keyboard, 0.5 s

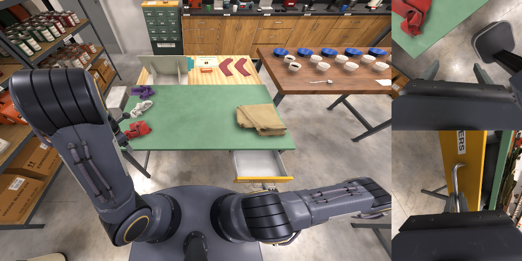R 425 867 181, -2 56 83, -1 -83 56, 10. L -362 590 322, 0 100 0, 78 0 -62, 85. Base. Head 0 55. Camera 1592, 0 82 57, 100 0 0

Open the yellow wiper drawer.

R> s12 x10
